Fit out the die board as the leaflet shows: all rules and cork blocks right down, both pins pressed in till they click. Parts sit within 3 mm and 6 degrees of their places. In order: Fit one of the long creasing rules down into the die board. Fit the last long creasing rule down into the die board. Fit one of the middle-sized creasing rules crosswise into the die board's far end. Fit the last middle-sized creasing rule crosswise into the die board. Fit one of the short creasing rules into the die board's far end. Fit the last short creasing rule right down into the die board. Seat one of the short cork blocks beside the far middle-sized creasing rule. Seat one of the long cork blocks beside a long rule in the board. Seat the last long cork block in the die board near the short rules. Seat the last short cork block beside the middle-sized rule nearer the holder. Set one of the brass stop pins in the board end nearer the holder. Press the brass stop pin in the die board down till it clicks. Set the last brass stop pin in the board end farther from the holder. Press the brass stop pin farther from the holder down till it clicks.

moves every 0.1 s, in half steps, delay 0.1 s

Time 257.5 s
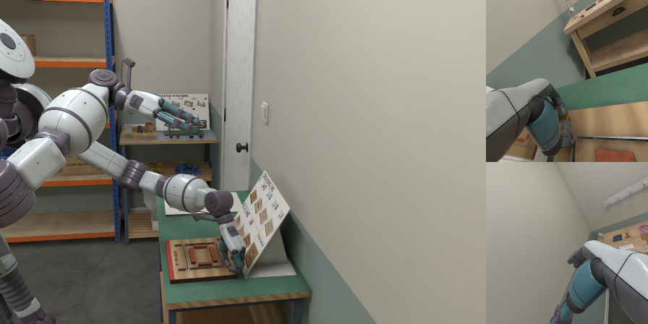C517 R466573581585543532537497407119t521486652i530630654m506630655e375599492 L500724634500600499438500579002t524459632i527428635m509444579e396669723

L500514500500500500500
hold
hold
hold
L498510501t501497500i501504499
L498508501t500499500i500501500
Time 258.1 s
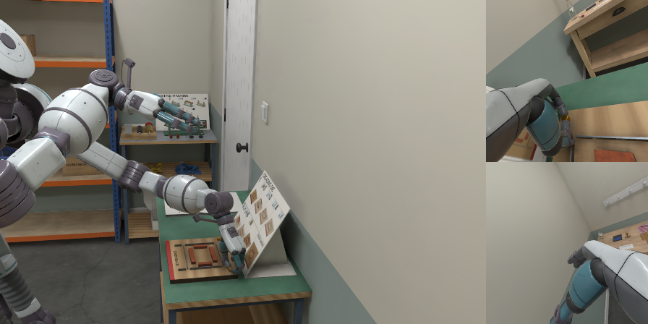C517 R466573581585543532537497407119t521486652i530630654m506630655e375599492 L500724634500600499438501579002t524459632i527428634m509444579e396669723

Lt500501500i500499500
L500506500
L500502500t500501500i500499500
L500500500t501502500
L500498500t500505501i499496500
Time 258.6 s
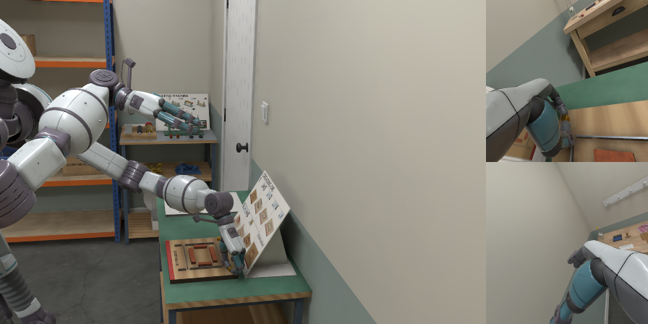C517 R466573581585543532537497407119t521486652i530630654m506630655e375599492 L500725634500600499438500579004t523460632i527426635m509444579e396669723

L500496500t501509501i499490500m500501506
L500492500t501509501m500502509
L500486500t501507501i500496500m500502509
L500480500t500502501m500500507
L500480500t500497500i500501500
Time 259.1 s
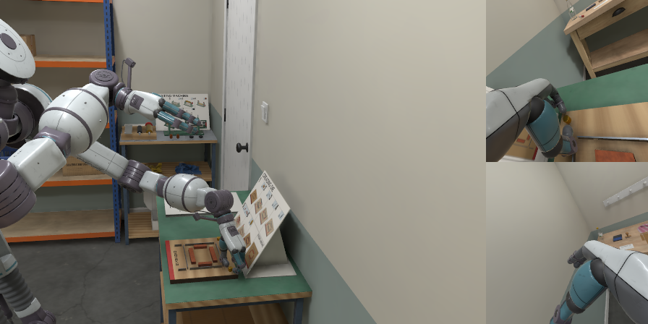C517 R466573581585543532537497407119t521486652i530630654m506630655e375599492 L500722634500600499438500579018t525471633i526417635m509447589e396669724

L498482501t500495500m500499503
L497484502
Lt500498500
hold
hold
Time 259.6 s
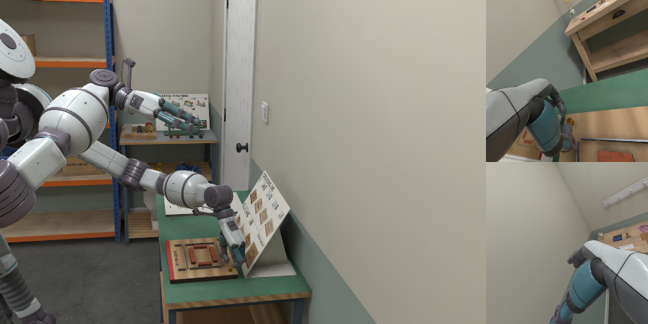C517 R466573581585543532537497407119t521486652i530630654m506630655e375599492 L500718634500600499438501579013t525466633i526418635m509446593e396668725

hold
L499500498503500500500i500501501
Lt500496500i500504501
L499502498i500505500
L500504500t500496500i501505500
L500504500i501505500
